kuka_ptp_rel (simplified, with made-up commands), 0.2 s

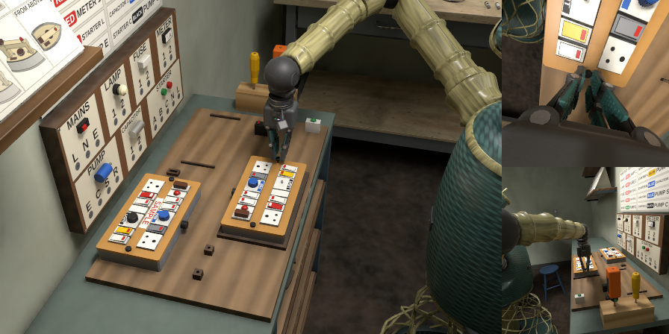R joints 126 46 63 122 -69 -78 -24, 604 -152 88, 0 1 -100, 100 2 0, 12. Torso joints 468. Camera 329 1011 965, 23 -75 -62, -96 -29 -1

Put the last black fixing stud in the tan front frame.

PTP_REL {A1 -0.23, A2 -0.10, A3 -0.31, A4 0.12, A5 -0.36, A6 0.43, A7 0.14}
GRIP(0.0)
